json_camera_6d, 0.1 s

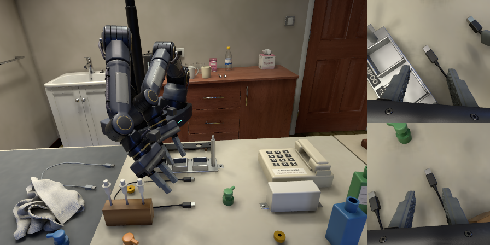R -40 183 714, 65 75 10, -35 42 -84, 38. L -24 121 832, 48 88 -1, -66 35 -67, 52. Base. Camera 1333, -6 -91 -42
{"right": {"position": [-0.040, 0.183, 0.714], "rotation": [0.676, -0.508, -0.534, -0.350, 0.416, -0.839], "gripper": 0.038}, "left": {"position": [-0.024, 0.121, 0.832], "rotation": [0.582, -0.323, -0.746, -0.657, 0.354, -0.666], "gripper": 0.052}, "base": [0.000, 0.000, 0.000]}

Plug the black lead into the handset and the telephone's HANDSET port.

{"right": {"position": [-0.038, 0.186, 0.716], "rotation": [0.675, -0.509, -0.534, -0.351, 0.415, -0.840], "gripper": 0.038}, "left": {"position": [-0.022, 0.129, 0.833], "rotation": [0.579, -0.324, -0.748, -0.661, 0.351, -0.664], "gripper": 0.052}, "base": [0.000, 0.000, 0.000]}
